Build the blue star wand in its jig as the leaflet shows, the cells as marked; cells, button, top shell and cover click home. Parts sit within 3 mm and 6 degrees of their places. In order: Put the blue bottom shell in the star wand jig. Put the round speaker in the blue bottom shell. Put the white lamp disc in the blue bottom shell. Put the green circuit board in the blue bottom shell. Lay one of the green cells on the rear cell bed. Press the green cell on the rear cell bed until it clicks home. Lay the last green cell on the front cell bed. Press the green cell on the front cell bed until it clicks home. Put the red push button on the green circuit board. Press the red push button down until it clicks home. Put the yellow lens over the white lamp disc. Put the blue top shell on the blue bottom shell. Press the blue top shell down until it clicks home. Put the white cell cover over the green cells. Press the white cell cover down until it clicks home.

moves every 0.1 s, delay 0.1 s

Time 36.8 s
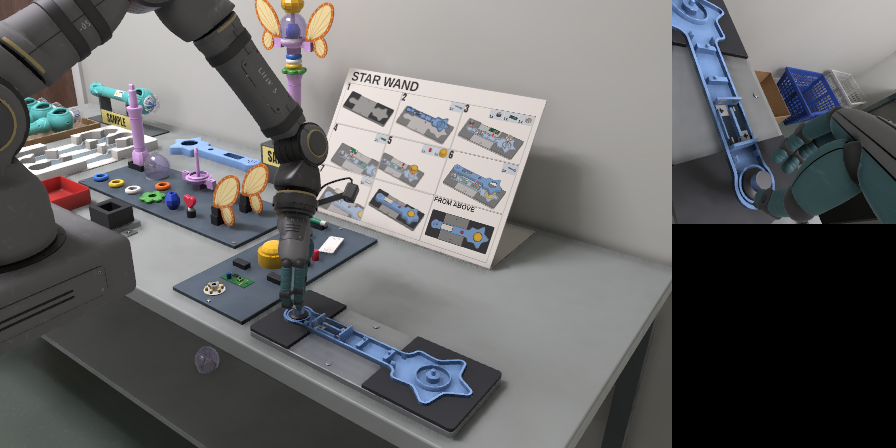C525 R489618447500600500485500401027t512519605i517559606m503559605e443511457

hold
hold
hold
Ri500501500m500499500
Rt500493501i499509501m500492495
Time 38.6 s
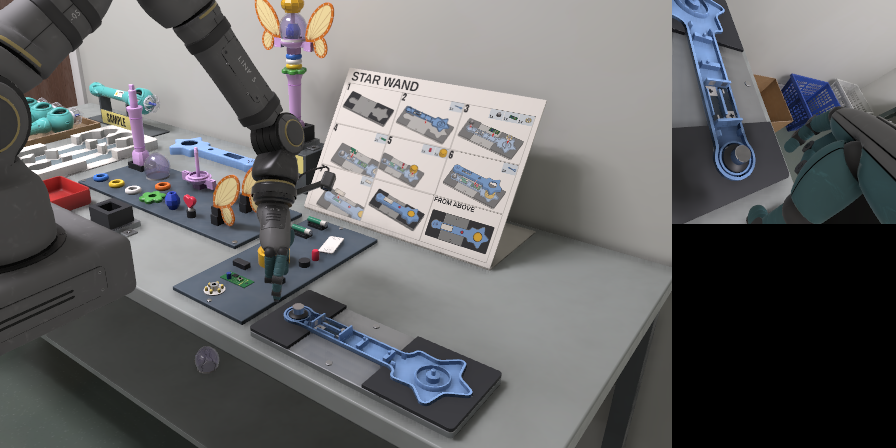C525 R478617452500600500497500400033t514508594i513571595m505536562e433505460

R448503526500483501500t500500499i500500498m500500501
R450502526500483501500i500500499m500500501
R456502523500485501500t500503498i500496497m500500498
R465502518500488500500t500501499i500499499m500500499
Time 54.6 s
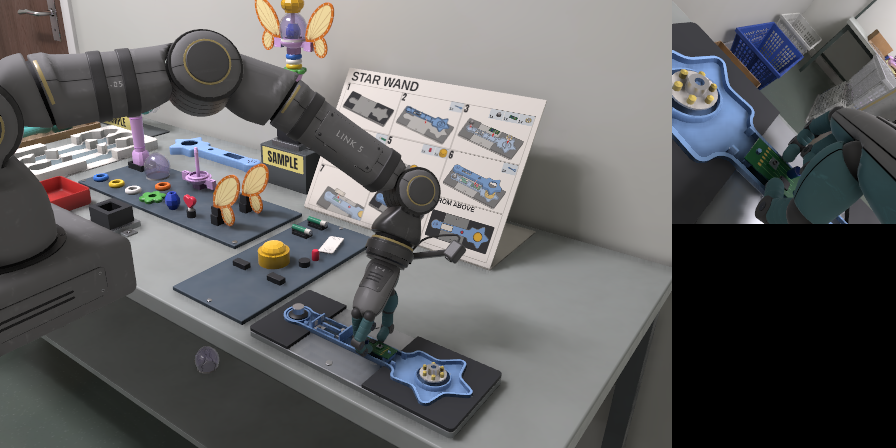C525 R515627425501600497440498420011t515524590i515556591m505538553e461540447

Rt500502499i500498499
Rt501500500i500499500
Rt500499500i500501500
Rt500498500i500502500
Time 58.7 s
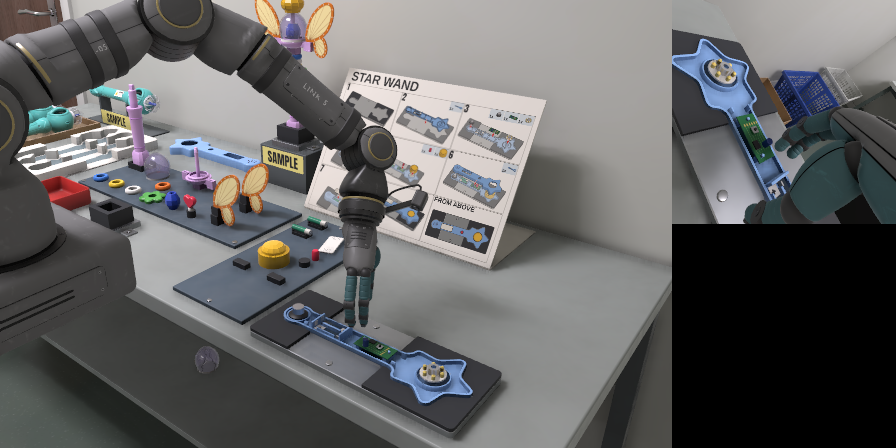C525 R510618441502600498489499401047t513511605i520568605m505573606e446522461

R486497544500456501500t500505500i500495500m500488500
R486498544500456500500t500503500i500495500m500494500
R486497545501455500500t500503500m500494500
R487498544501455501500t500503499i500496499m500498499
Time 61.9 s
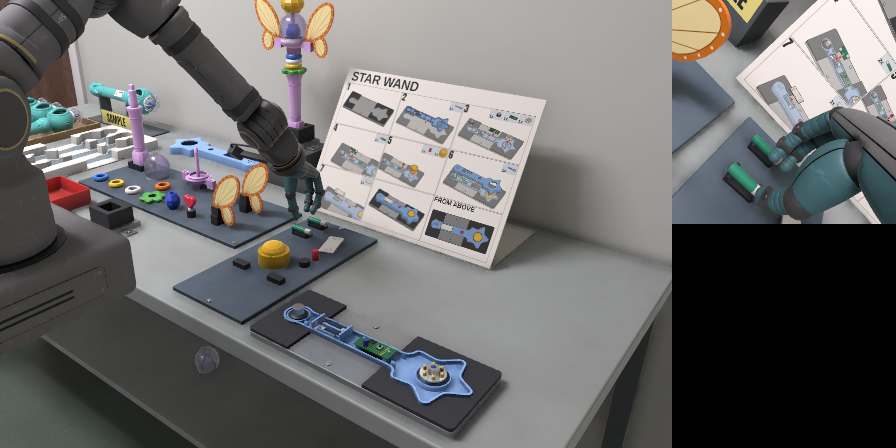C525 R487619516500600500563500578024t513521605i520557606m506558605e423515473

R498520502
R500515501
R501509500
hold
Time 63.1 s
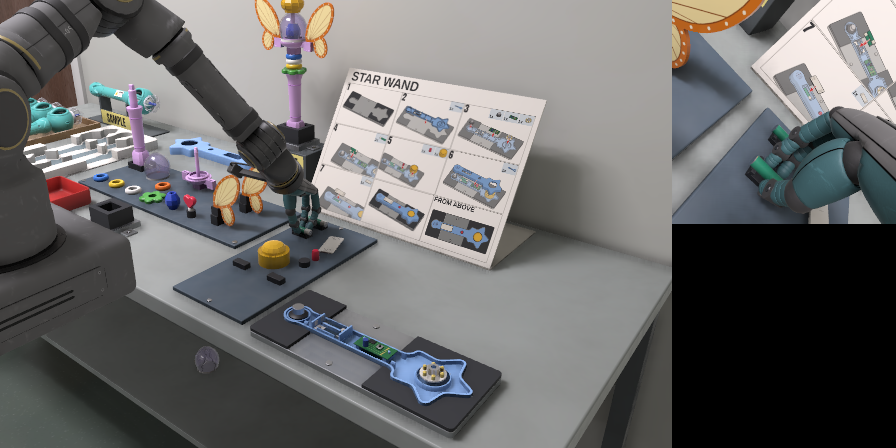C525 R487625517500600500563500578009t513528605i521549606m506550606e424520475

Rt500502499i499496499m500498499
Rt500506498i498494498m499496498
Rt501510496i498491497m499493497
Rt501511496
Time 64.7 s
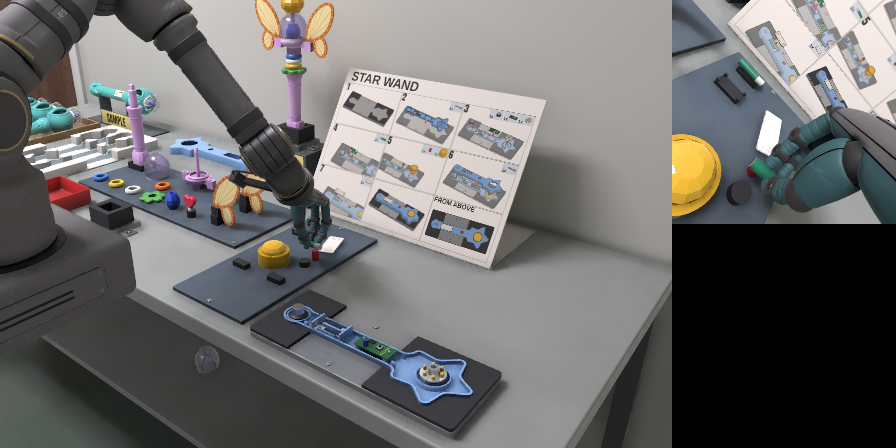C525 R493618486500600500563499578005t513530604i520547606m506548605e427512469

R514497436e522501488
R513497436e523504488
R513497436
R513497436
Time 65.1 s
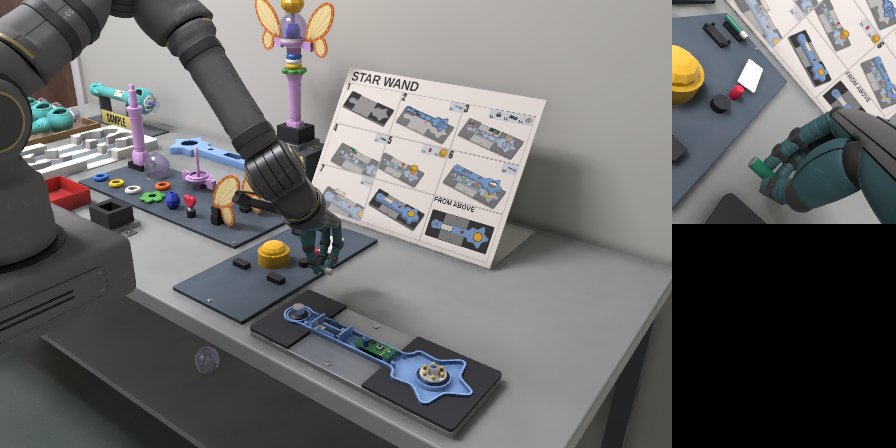C525 R497617463500600500563499578005t513530604i520547606m506548605e435512465

R513497439
R511497449
R508498462
R504499479
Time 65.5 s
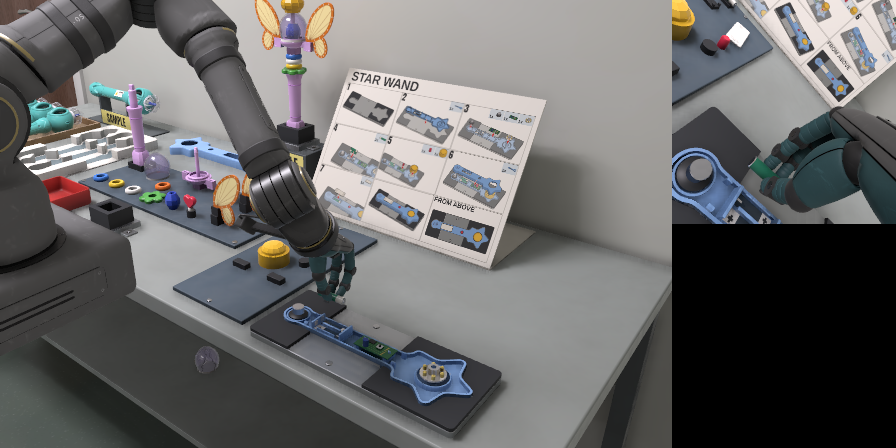C525 R501616440500600500563500578005t513530604i520547606m506548605e446515456

hold
hold
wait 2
R501500500
R501503500500501500500
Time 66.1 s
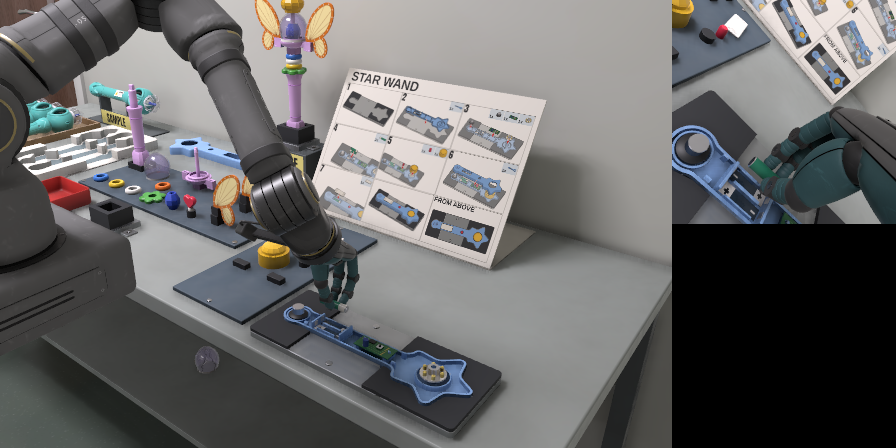C525 R502616438500600500563500578005t513530604i520547606m506548605e447515455

R501510500500503500500
R501514500
R501515500
R500512501e504511503
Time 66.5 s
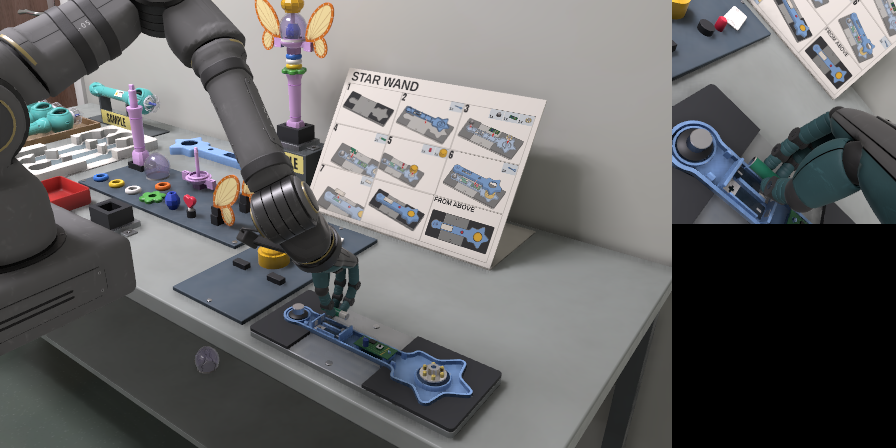C525 R502620438500600500565500576005t513530604i520547606m506548605e448517455

R500509501
R500506501
hold
hold
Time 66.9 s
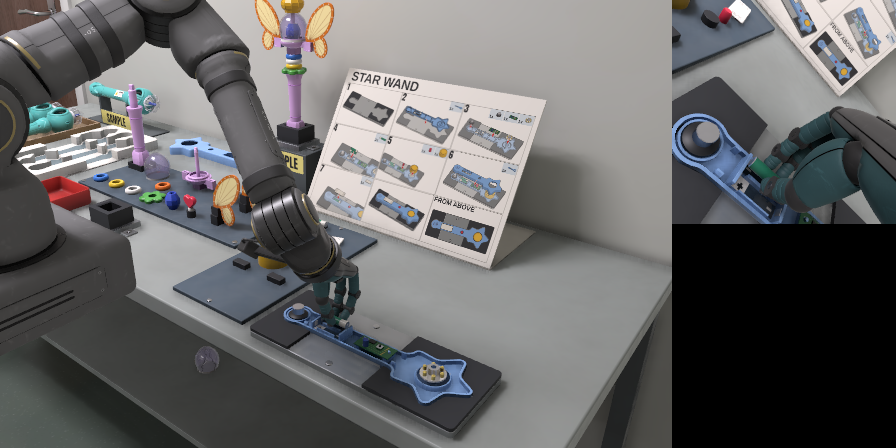C525 R502623438500600500565500576005t513530604i520547606m506548605e450520456

hold
Rt501508497i499494498m500497498
Rt500503499i500498499m500499499
Rt500499500i500501500m500501500
R500500500t500499500i500502500m500501500
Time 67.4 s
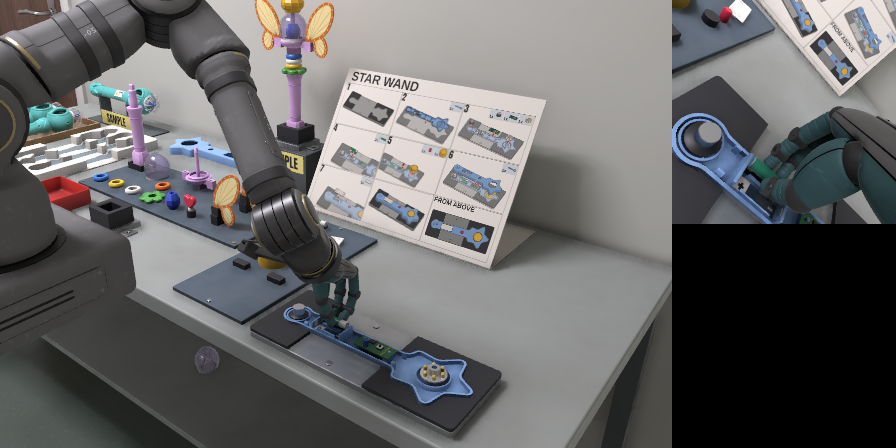C525 R502623438500600500565500576006t513529604i521547606m506548605e450520456

Rt500498500i499502500m500502500
Rt500498500i500503500m500503500
Rt500496500i500504500m500504500
Rt500498500i500505500
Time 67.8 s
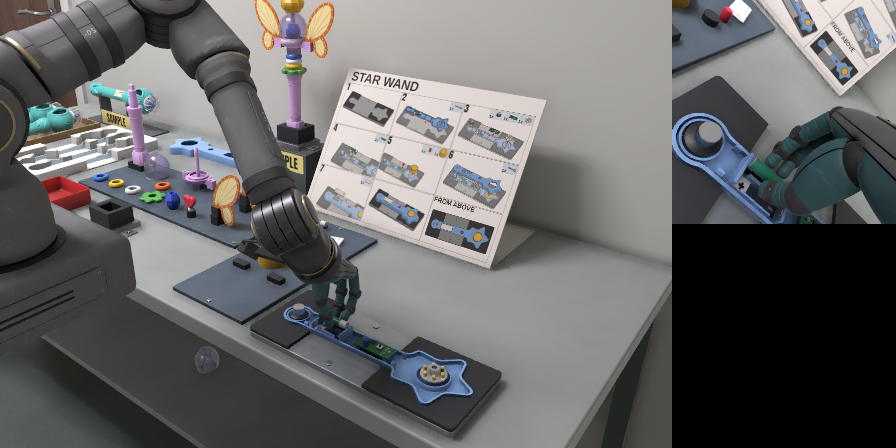C525 R502623438500600500565500576013t513526604i521551606m506552605e450520456

hold
Ri500501500
R500499499
R498493498
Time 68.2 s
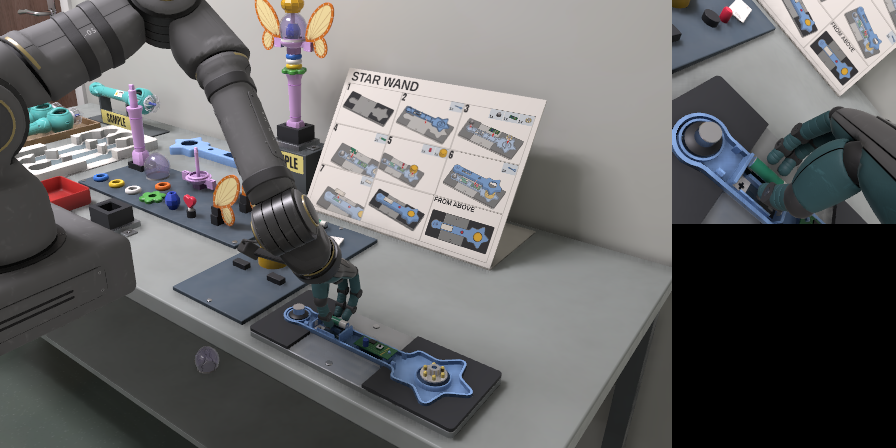C525 R502623438500600500565500576017t513525604i520554606m506554605e450520456

R496487495
R494489493
R493496492
R495502494
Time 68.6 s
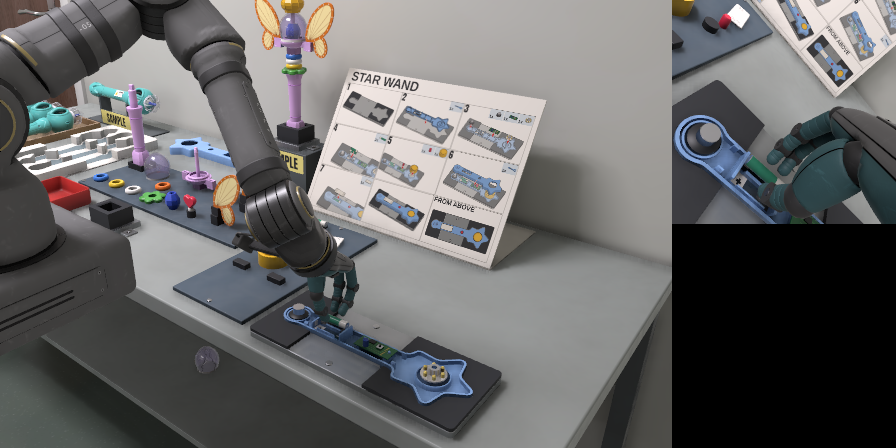C525 R500620436500600500565500576017t513525604i521554606m506554605e449518455

R498504497
R500506499
R500508500
R500510500
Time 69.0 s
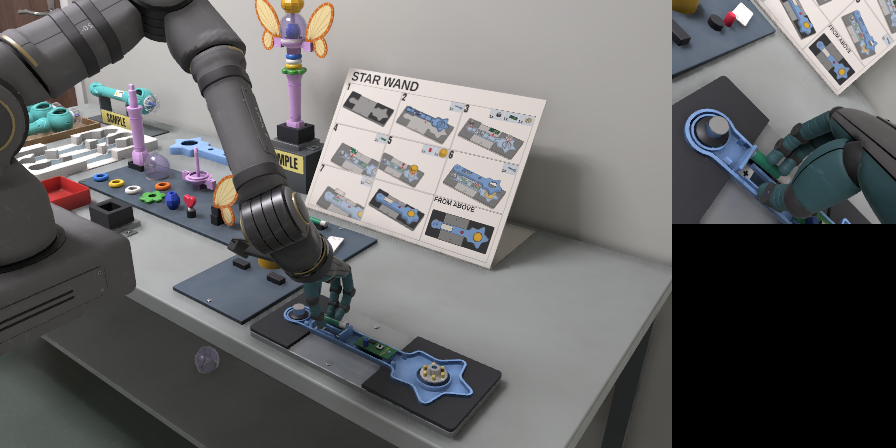C525 R500621435501600501565499576016t513525604i521554606m506553604e450519455

R500511499i499500500m500501501
R500510499
Rm500503501
Ri499498499m500504502
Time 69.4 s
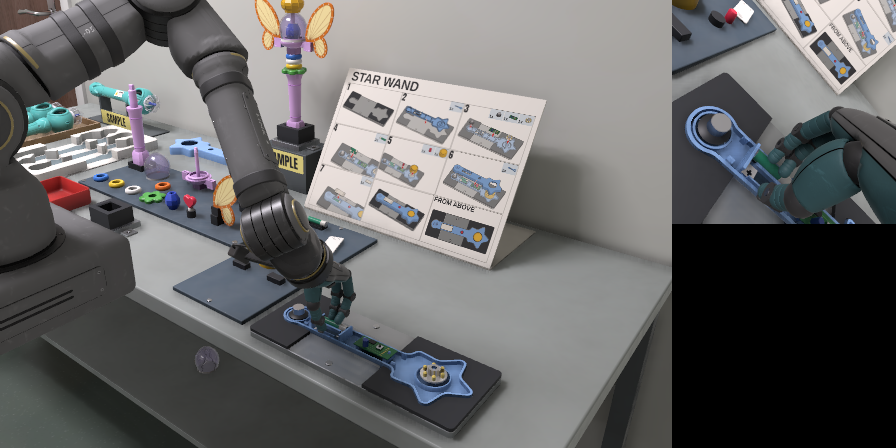C525 R500623435501600501565498576016t513525604i520556606m505551603e451520454

Rm500505503
hold
R499504500i500497499m500506504
R499494504m500507504
R499485512t500496500i500500499m500511504
R498484531i500501500m500512503e478484514
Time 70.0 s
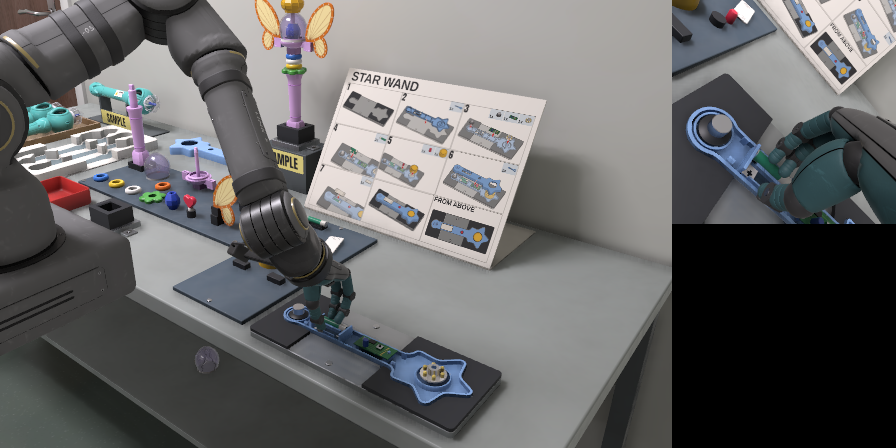C525 R499621437501600500565499576019t513524604i520554604m505557607e449518455

R497488548i500503501m500503500e473487519
R497494561m500497498
R497496564500499500500
R497497564i500501500
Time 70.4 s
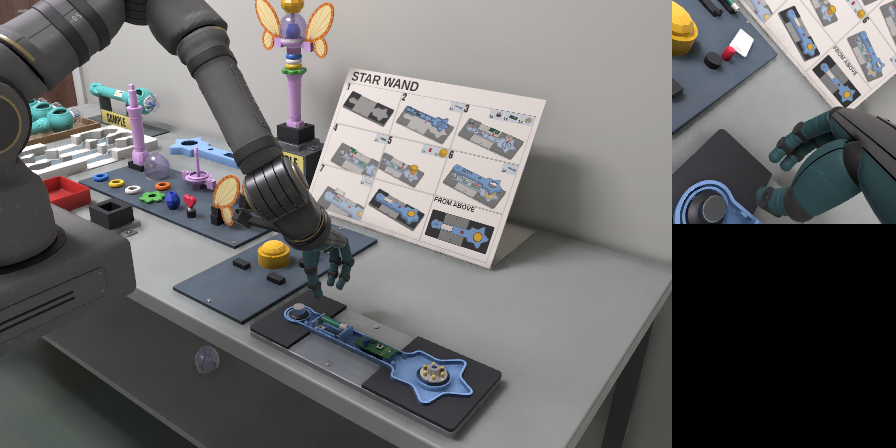C525 R499618456500600500564500576024t512521604i520557605m505559606e439513462

R496497564500499500500
R496496564500499500500e478498514
R496496563e481501513
R496497563500499500500e484503512
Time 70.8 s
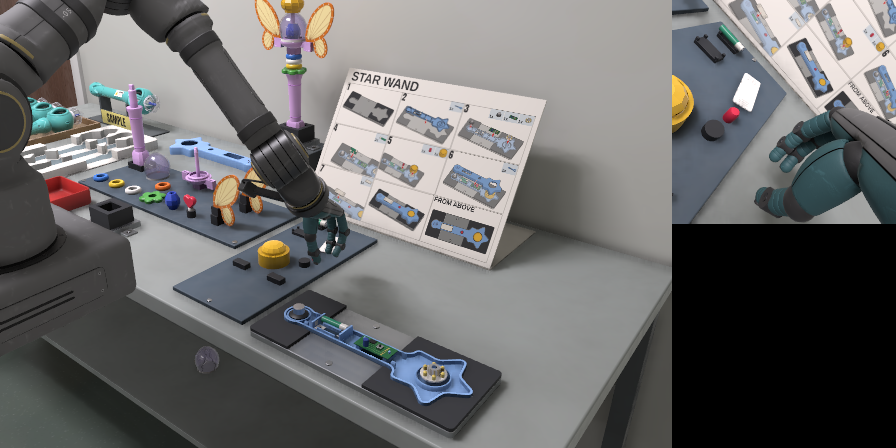C525 R497616480500600500563500577025t512521604i520558605m505558605e431512467

R497497563500499500500e487505510
R497497564
R496496564
R496496562501499500500
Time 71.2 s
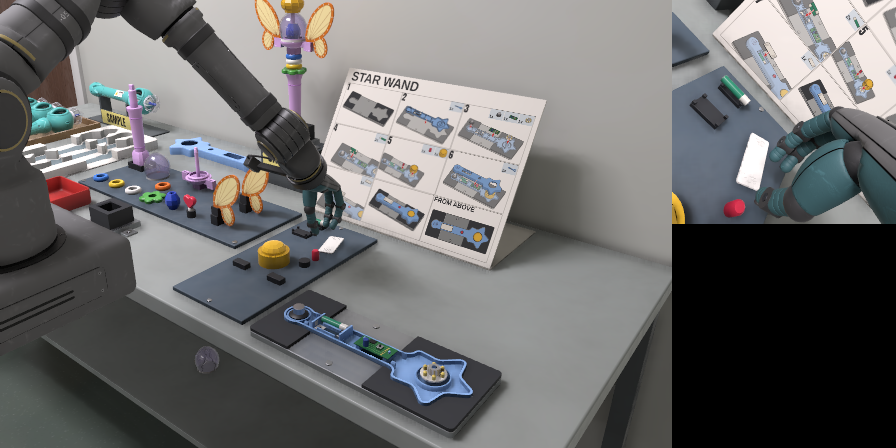C525 R497616500500600499563501578025t512521604i520558605m505558605e428513470

R496496560
R498497550
R499498537
R500499520
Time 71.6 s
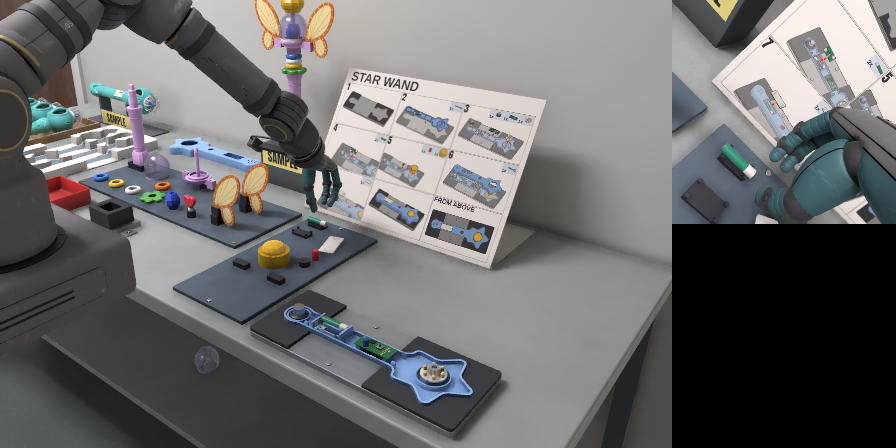C525 R495614522500600500562500579025t512521604i520558605m505558605e426519473

R500499508
hold
hold
hold
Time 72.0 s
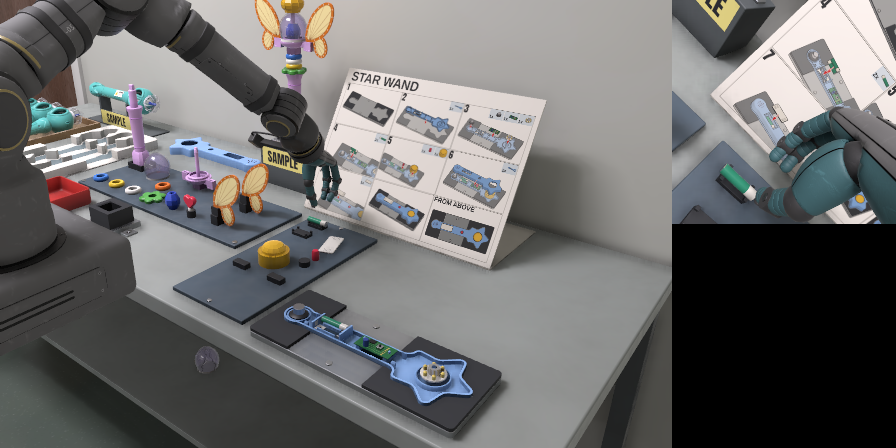C525 R495614524500600500562500578025t512521604i520558605m505558605e426520474

R498508501
R495516503500501500500
R495523503
R497523503e501516506
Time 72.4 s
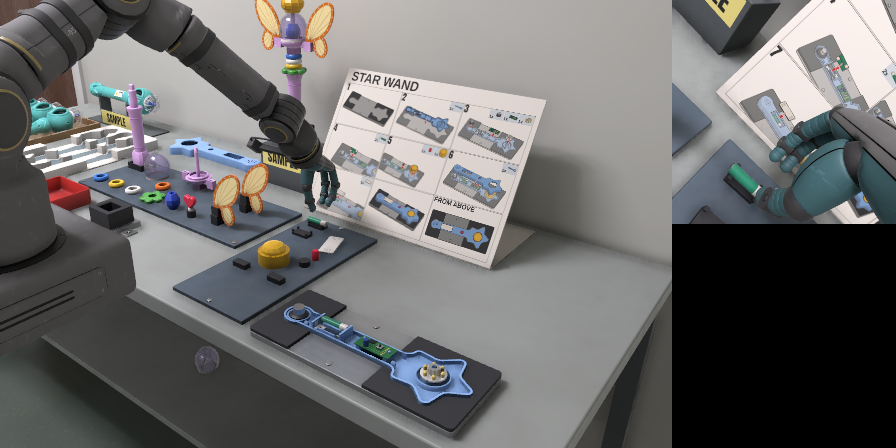C525 R494619525500600500563500578025t512521604i520558605m505558605e427522475

R499520501
R500515500
R500508499
hold
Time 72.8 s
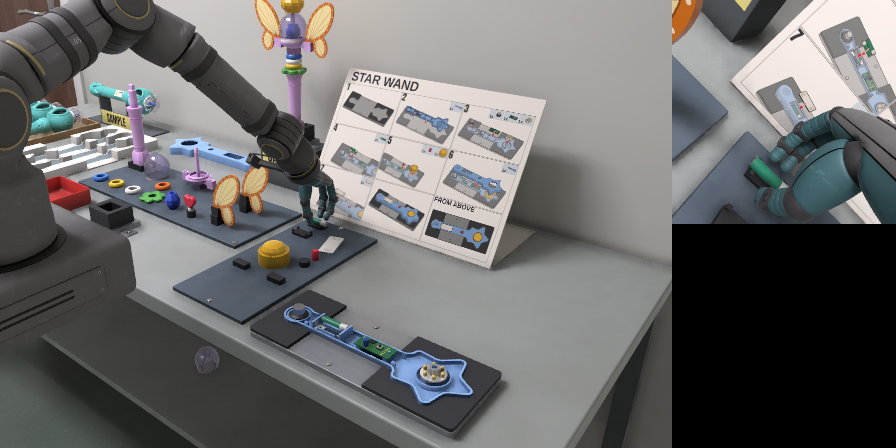C525 R494625525500600500563500578025t512521604i520558605m505558605e427527476

R500500500
Rt500502500i500497500m500497500
Rt500504500i500495500m500495500
Rt500504500i500495500m500495500
Rt500504500i500495500m500495500
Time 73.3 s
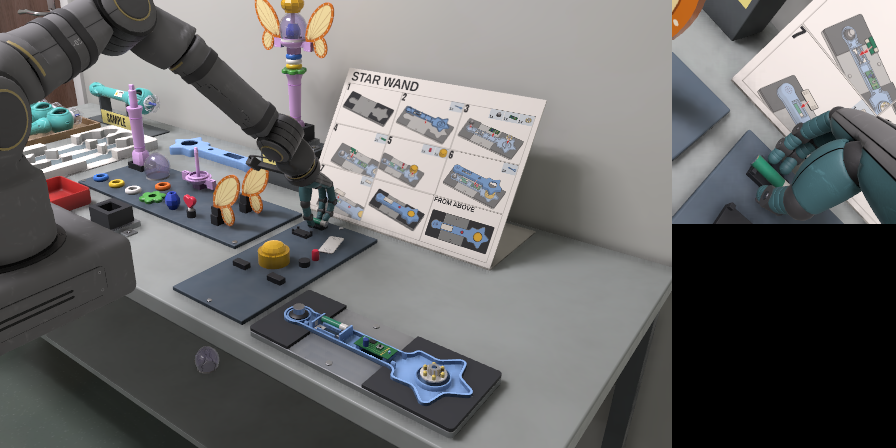C525 R494625525500600500563500578017t513524604i520554605m505554605e427527476

Rt500503500i500495500m500495500
Rt500503500i500494500m500495500
Rt500504500i500494500m500495500
Rt500504500i500499499m500500499
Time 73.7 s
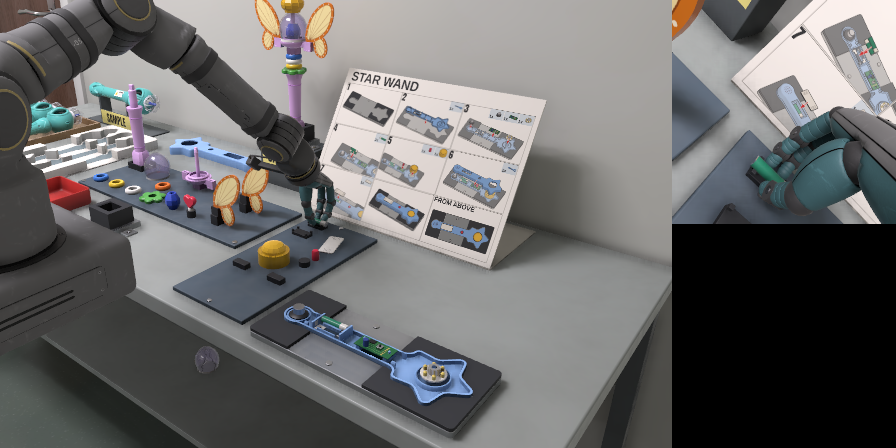C525 R494625525500600500563500578010t513527604i520550606m505550606e427527476

Rt500504500m500501499
Rt500501500i499496499m500497499
Rt500504499i499492499m500494499
Rt501509497i498490498m500492498
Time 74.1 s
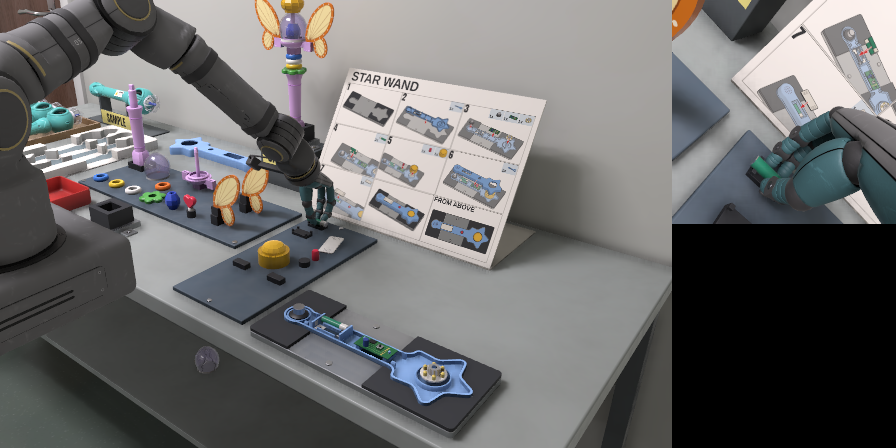C525 R494625525500600500563500578007t513529605i520549606m505549606e427527476

Rt501511496i498490497m500493497
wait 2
Rm499494497e504498498
Re511493492
Re519490487
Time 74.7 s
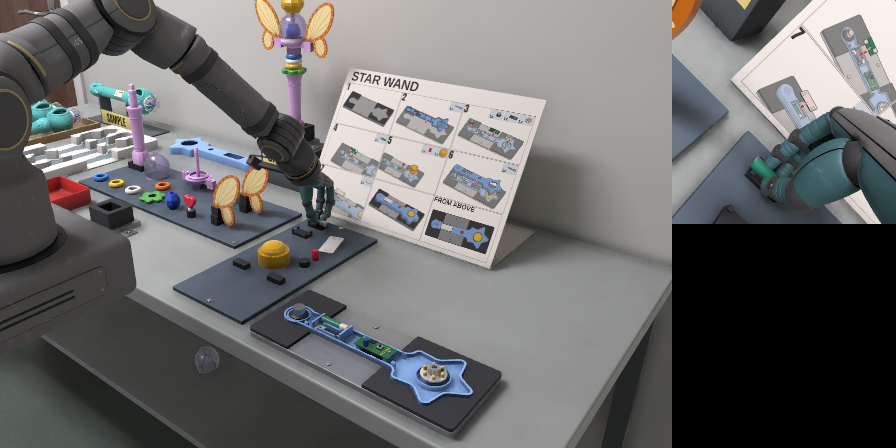C525 R494625526500600500563500578005t513530604i520548606m506548605e429526475

Re522489484
Re523490483
R500496497500502500500e519489484
R500486493500506500500
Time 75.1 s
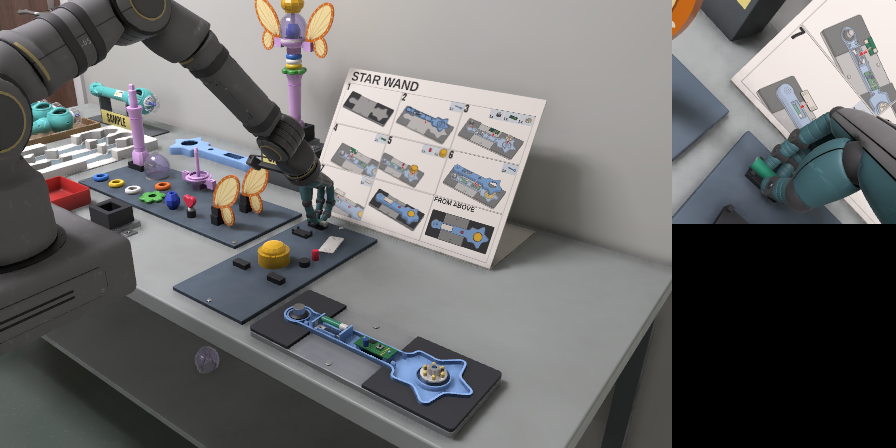C525 R494625526500600500563500578005t513530604i520548606m505548605e436522469

R501480484500514500500
R501483472500527500500
R502492461499538500500
R503496455499545500500
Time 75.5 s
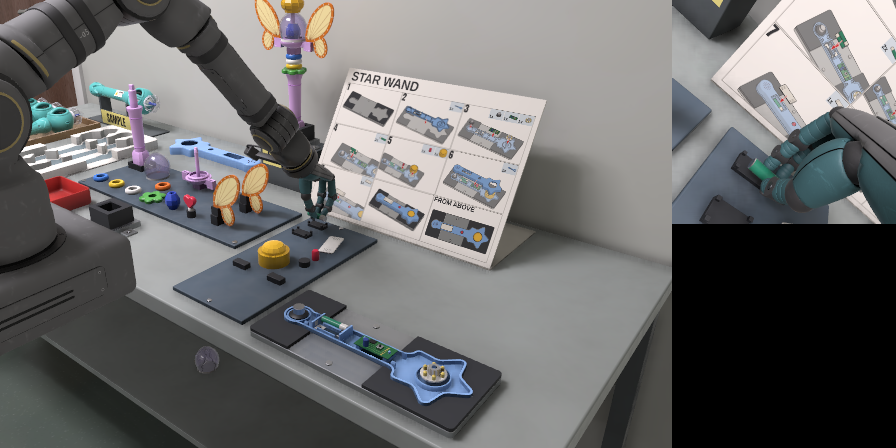C525 R494620519500600500579500562005t512529604i520547606m505548605e430515470

R505497452500547500500
R504498452500547500500
R504498453500547500500
R503498453499547500500
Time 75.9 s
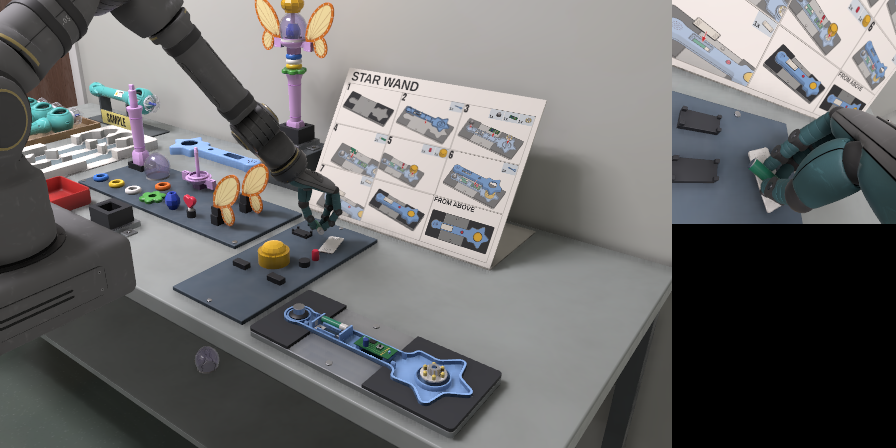C525 R495619502500600501600500508005t512529604i520547606m505547605e425512470

R504499452499547500500
R504499453499547500500
R504498453499547500500e516502493
R503498453499546500500
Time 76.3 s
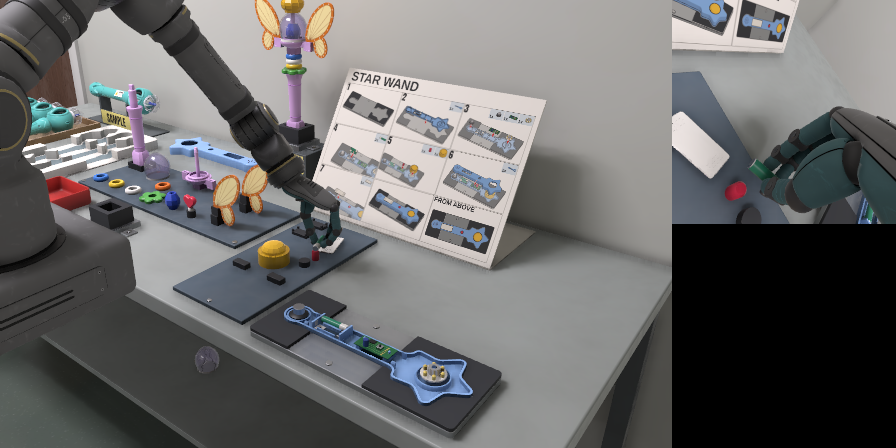C525 R496618485500600500587500451005t512529604i520547606m505547605e428512469

R504498454500546500500
R504498454500546500500
R504498454500546501500
R504498453500546501500
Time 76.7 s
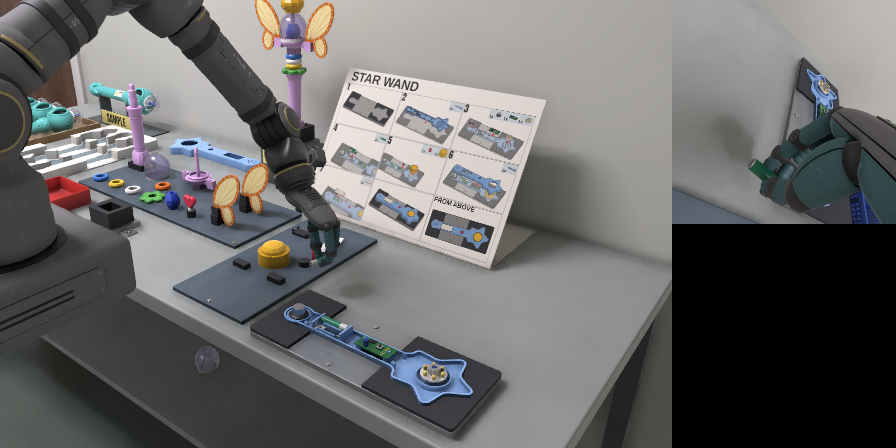C525 R497617468501600500546500411005t512529604i520547606m505547605e435514466

R504498454500546501500
R504498454499546500500t502512496i499493497m500496498
R504498454499546500500
R503498454500545500500
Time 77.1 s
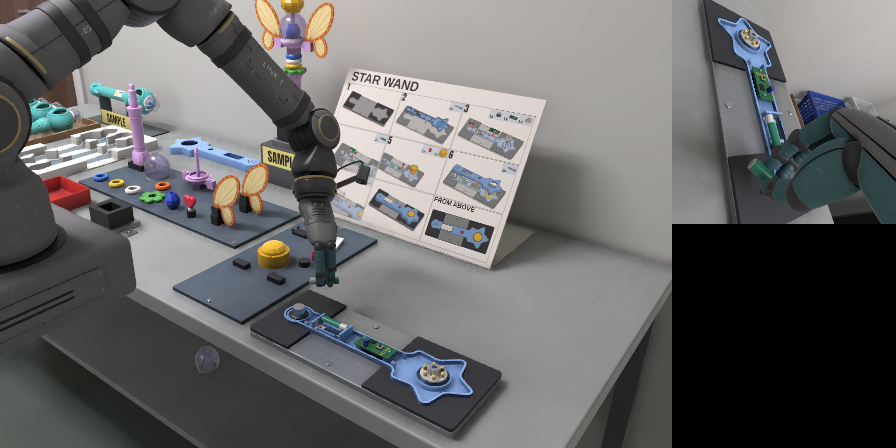C525 R498617451500600500489500401005t512529604i521546606m506548605e444517460

R503498458500542500500
R502498466500534500500
R502498477500524500500
R501499488
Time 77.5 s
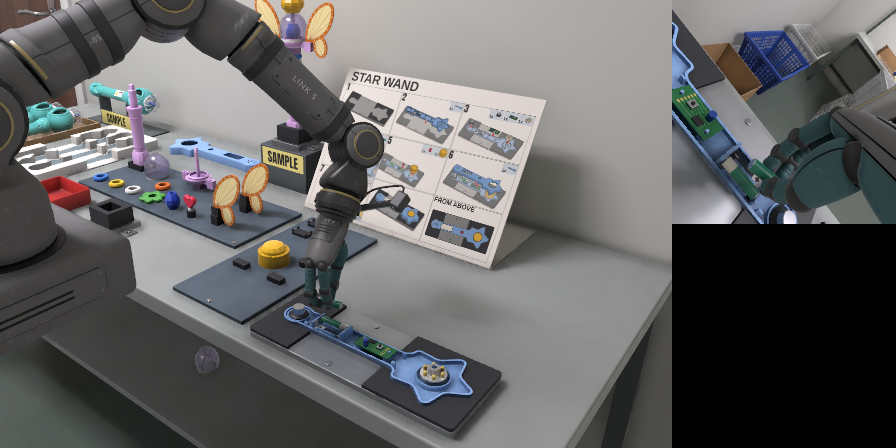C525 R499616438500600500446500416005t512529604i521546606m506548605e450520455

R501500495
hold
hold
hold
